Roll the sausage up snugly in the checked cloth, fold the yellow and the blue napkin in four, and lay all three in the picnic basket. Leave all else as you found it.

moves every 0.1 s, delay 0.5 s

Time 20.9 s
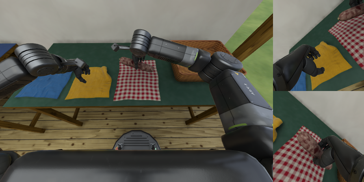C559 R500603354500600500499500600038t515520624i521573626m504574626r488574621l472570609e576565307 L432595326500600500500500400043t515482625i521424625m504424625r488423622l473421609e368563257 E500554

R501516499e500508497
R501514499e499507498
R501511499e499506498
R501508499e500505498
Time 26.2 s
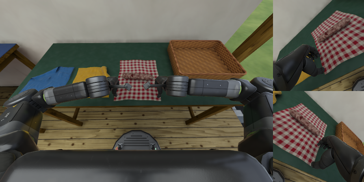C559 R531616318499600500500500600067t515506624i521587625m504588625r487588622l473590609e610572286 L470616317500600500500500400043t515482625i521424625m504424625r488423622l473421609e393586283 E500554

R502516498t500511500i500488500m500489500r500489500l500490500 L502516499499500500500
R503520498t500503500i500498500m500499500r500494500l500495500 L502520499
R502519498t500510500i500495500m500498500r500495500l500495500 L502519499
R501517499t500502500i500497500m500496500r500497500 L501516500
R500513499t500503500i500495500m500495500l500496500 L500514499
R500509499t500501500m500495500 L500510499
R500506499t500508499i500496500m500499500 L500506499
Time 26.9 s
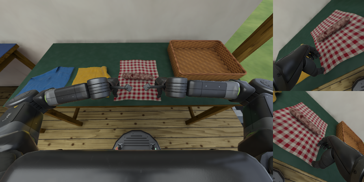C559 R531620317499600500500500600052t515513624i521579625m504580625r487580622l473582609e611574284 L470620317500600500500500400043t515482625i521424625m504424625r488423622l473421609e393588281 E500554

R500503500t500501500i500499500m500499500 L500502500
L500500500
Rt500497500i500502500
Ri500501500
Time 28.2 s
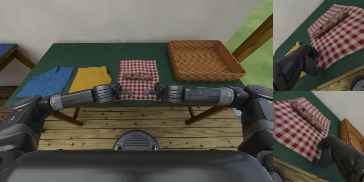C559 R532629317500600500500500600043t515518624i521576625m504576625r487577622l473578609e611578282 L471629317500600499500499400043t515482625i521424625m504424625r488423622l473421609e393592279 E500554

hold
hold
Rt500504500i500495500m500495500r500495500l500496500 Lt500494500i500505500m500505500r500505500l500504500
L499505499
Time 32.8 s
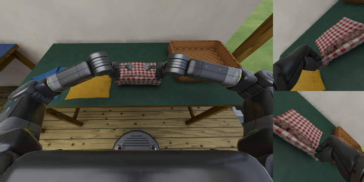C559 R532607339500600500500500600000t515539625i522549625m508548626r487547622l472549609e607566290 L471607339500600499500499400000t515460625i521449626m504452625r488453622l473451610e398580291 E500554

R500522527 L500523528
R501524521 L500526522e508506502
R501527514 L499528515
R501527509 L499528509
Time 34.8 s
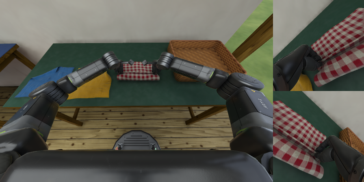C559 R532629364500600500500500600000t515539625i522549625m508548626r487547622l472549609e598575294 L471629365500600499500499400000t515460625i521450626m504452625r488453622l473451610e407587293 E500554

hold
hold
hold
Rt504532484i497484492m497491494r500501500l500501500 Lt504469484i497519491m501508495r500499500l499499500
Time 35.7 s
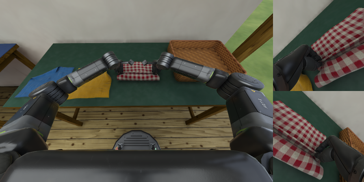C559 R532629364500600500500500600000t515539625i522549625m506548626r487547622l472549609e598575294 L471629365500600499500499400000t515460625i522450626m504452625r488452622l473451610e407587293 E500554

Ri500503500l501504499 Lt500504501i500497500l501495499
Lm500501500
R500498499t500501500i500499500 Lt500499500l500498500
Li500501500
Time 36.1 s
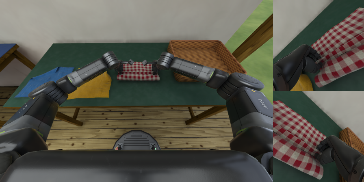C559 R532629364500600500500500600018t515531624i521564626m504565626r487564622l472565610e598575294 L471629365500600499500499400019t515469624i521436625m504436625r488438622l472436610e407586293 E500554

hold
R500498499 L500498499
R500493500 L500493500
R500482502 L498482502
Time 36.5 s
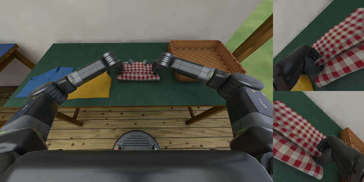C559 R532628364500600500500500600024t515527625i521566626m504567625r488567622l473569609e598575294 L471629365500600499500499400025t515473625i521433625m504434625r487433621l472431609e407586293 E500554

R499470501 L495469503
R498459498e502479505 L492457504e494479507
R497461487502500500500 L490457502
R495474469507500500500 L488468498
R492492453510500500500 L488482494
R491500447512500500500 L487488493
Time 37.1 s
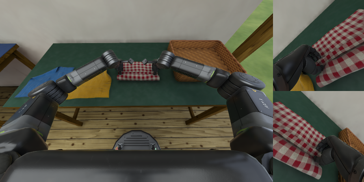C559 R532624365500600500500500600024t515528625i521566625m504567625r488567622l473569609e598573295 L470625366500600499500499400025t515473625i521434625m504434625r487433621l472431609e407584294 E500554

R490503446511500500500e509512489 L488490493
R490503445511500500500e504512492 L488492493
R490504445511501499500e500515495 L488492492501501500500
R490504445511501499500e494519498 L487492492
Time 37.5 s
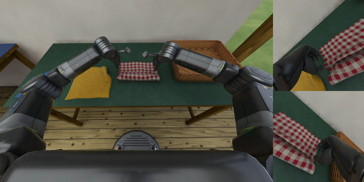C559 R531612357500600506500494600024t515528625i521566625m504567625r488567622l473569609e603569292 L466611366500600499500499400025t515473625i521434625m504434625r487433621l472431609e403578294 E500554

R491503451509500500500 L489492493
R493503462507500500500 L491494494
R496501476504500500500 L495496496
R498501488 L498498498
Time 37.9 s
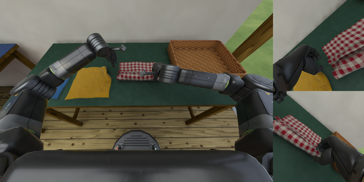C559 R527613337500597523500477597024t515528625i521566625m504567625r488567622l473569609e605575289 L461607364500600500500500400025t515473625i521434625m504434625r487433621l472431609e399576292 E500554

hold
hold
hold
hold
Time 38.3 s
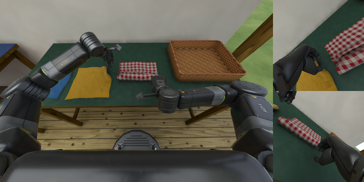C559 R524614320500594535501465594024t515528625i521566625m504567625r488567622l473569609e602582289 L457605362500600501499501400025t515473625i521434625m504434625r487433621l472431609e395576290 E500554

hold
B502503500
B507513500
B514526500
B520538500
B524545501
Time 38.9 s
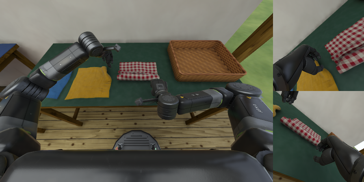C559 R524614318500594535501465594024t515528625i521566625m504567625r488567622l473569609e602582289 L457605361500600500499500400025t515473625i521434625m504434625r487433621l472431609e395576290 E500554

B524546501
R501499500 B522541500
B516529499
B508516500
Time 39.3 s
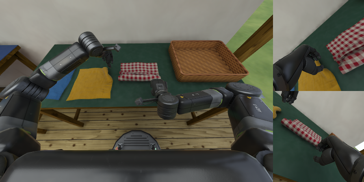C559 R522614319500594535501465594024t515528625i521566625m504567625r488567622l473569609e596582291 L456604362499600501499501400025t515473625i521434625m504434625r487433621l472431609e390576292 E500554

hold
hold
hold
hold
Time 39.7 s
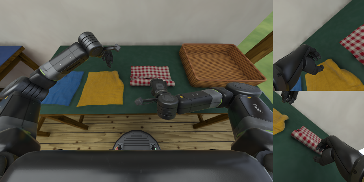C559 R524614318501594535501465594024t515528625i521566625m504567625r488567622l473569609e602582288 L458605361501600500499500400025t515473625i521434625m504434625r487433621l472431609e396575290 E500554

hold
hold
hold
hold
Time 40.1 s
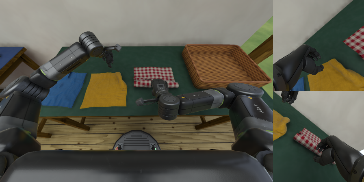C559 R524614318500594535501465594024t515528625i521566625m504567625r488567622l473569609e602582289 L458604361500600501499501400025t515473625i521434625m504434625r487433621l472431609e395576291 E500554

Ri500501500
Rt517506499i501514501m500506502r500501500
Rt541525490i503541496m500531504r499515502l498505501
Rt549544475i505563481m500562494r497537500l493521498
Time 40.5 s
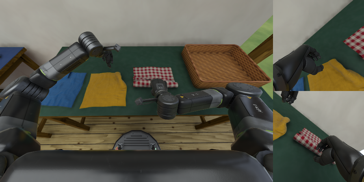C559 R524614318500594535501465594024t515528625i521566625m504567625r488567622l473569609e602582288 L457605361500600500499500400025t515473625i521434625m504434625r487433621l472431609e396576290 E500554

Rt533557460i505558473m501573478r496562486l489540488
Rt503555457i503537476m501550477r496557478l491540482
Rt487536471i501514488m501522485l495529482
Rt488516487i500505494m500509491l499513490
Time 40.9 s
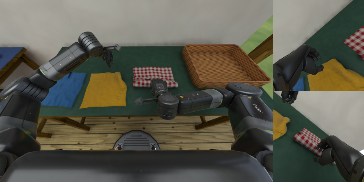C559 R523614318500594535501465594027t525530625i521575626m504571627r488568622l473569609e602582289 L457605361500600500499500400025t515473625i521434625m504434625r487433621l472431609e395576290 E500554

Rt492504499m500506494r500508492l499507493
Rt520488500l500503497
Rt529483497r500504496l499503496
Rt529483494
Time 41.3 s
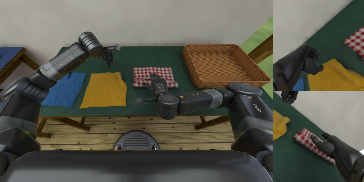C559 R524614318500594535501465594034t567595579i527641600m504646609r483634608l462611596e602582289 L457605361500600500499500400025t515473625i521434625m504434625r487433621l472431609e395576290 E500554

Rt526480491
Rt522478491
Rt518479492
Rt515480492
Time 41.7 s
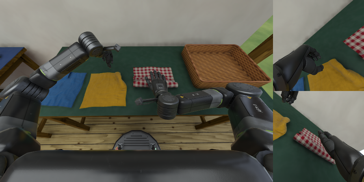C559 R524614318500594535501465594036t567598575i526643597m504654602r483645598l461621587e602582289 L457605361500600500499500400025t515473625i521434625m504434625r487433621l472431609e395576290 E500554

Rt513479491
Rt511478490
Rt510475489
Rt508473488
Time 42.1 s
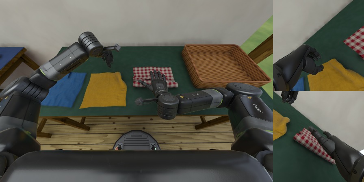C559 R524614318500594535501465594061t600573565i526643596m504654602r483645597l460623585e602582289 L457605361500600500499500400025t515473625i521434625m504434625r487433621l472431609e395576290 E500554

Rt505472487
Rt502472486
Rt500474487
R501507502
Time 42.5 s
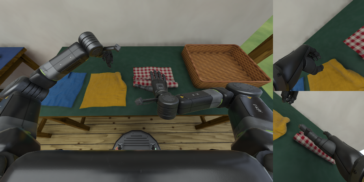C559 R524614318500594535501465594086t616548554i526643596m504654602r483645597l460623585e602582289 L457605361500600500499500400025t515473625i521434625m504434625r487433621l472431609e395576290 E500554

R501520505t499491495
R502535509500499500500
R502545511e505512489
R502543509501499500500e503511491
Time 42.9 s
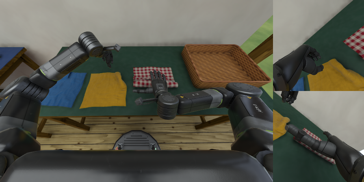C559 R524614318500594535501465594096t623514538i526643596m504654602r483645597l460623585e602582289 L457605361500600500499500400025t515473625i521434625m504434625r487433621l472431609e395576290 E500554

R501532504e500510493
R500521500e500508495
R500513498
R500507498
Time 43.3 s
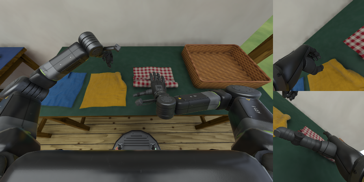C559 R524624321500594535500465594096t622501532i526643596m504654602r483645597l460623585e603586285 L457605361500600500499500400025t515473625i521434625m504434625r487433621l472431609e395576290 E500554

R500504498
hold
hold
hold
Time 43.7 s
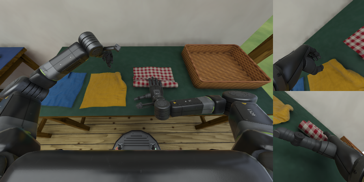C559 R524637323500593536500464593096t622501531i526643596m504654602r483645597l460623584e603589283 L457605361500600500499500400025t515473625i521434625m504434625r487433621l472431609e395576290 E500554

hold
R501502501
R501504505
R501504509498500501500
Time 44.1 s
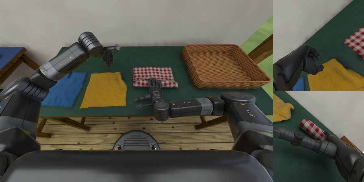C559 R524638323500593537499463593096t622501531i526644595m504654602r483646597l460625582e603590283 L457605361500600500499500400025t515473625i521434625m504434625r487433621l472431609e395576290 E500554

R500504513
R500505516497500501500l501495506
R500505517r499499500l500494508
R501505516r499500499
R501506516m500499501r500499500l500493508
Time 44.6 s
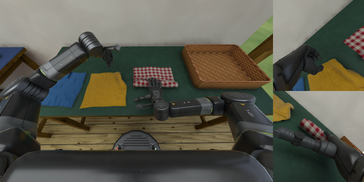C559 R524638325500593537499463593096t622501531i526644595m504654602r482646597l460626581e603590283 L457605362500600500499500400025t515473625i521434625m504434625r487433621l472431609e395576290 E500554

R501507516i501499501r500500501l501492509
R500507516i501499502
R500506516i500499501l502492509
R500505515497500502500l502492508
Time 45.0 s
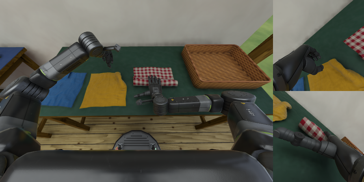C559 R524638331500593537500463593096t622501531i526644596m504654601r482645597l459626581e602589285 L457605362500600500499500400025t515473625i521434625m504434625r487433621l472431609e395576290 E500554

R500503515
R499504515l501499501
R500504516i500501500m500500499l500504497
R500503517l500506494
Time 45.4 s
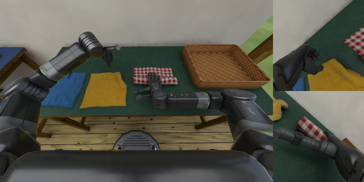C559 R524639338501593536499464593096t622501531i527644597m504653603r482646597l460623585e601588286 L457605361500600500499500400025t515473625i521434625m504434625r487433621l472431609e395576290 E500554

R500498496500500500500l499507491
Rl498504494
Ri500501499l499502497
Rl500498503
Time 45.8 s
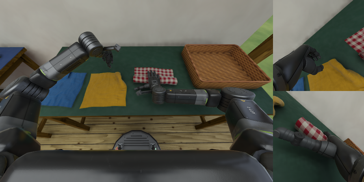C559 R524640345500594534499466594096t622501531i526643597m504653603r482645597l461618590e600587287 L457605361500600500499500400025t515473625i521434625m504434625r487433621l472431609e395576290 E500554

hold
Ri500501499l500497503
R500500501
R500501508l500499501
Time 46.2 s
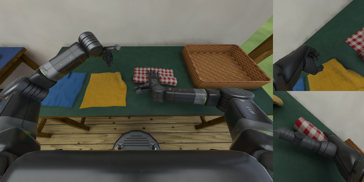C559 R524640345501594535499465594096t622501531i527644597m504653602r482645597l460626581e600588286 L457605361500600500499500400025t515473625i521434625m504434625r487433621l472431609e395576290 E500554

R500502516501500501500
R500504519
R500506518
R500508517
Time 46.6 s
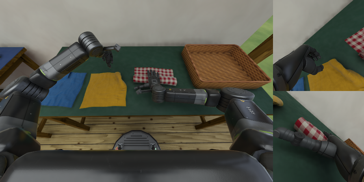C559 R524640345500594534499466594096t622501531i527645595m504653602r482645597l460623585e600588286 L457605361500600500499500400025t515473625i521434625m504434625r487433621l472431609e395576290 E500554

R501508517
R502509517
R502508518
R502509518
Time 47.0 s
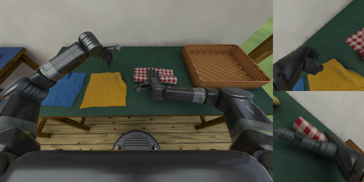C559 R524641352500593536500464593096t622501531i527646594m504653602r482645597l460623585e598588288 L457605361500600500499500400025t515473625i521434625m504434625r487433621l472431609e395576290 E500554

R500500500500500500500
hold
hold
hold
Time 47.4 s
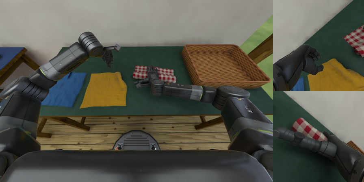C559 R524641359499593536500464593096t622501531i527646594m504653602r482645597l460623585e597587290 L457605362500600501499501400025t515473625i521434625m504434625r487433621l472431609e396576291 E500554

hold
hold
hold
R501503504
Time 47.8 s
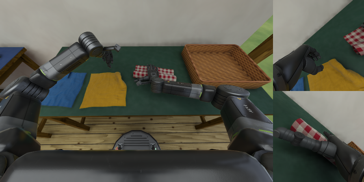C559 R524640359499593536500464593096t622501531i527646594m504653602r482645597l460623585e597587289 L457605361500600500499500400025t515473625i521434625m504434625r487433621l472431609e395576290 E500554

R501505512499500499500
R501506515
R500506512499500499500
R500506507
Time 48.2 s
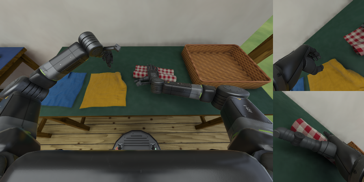C559 R524640359499593536500464593096t622501531i527646594m504653602r482645597l460623585e597587289 L457605361500600500499500400025t515473625i521434625m504434625r487433621l472431609e395576290 E500554

hold
hold
hold
R499490497
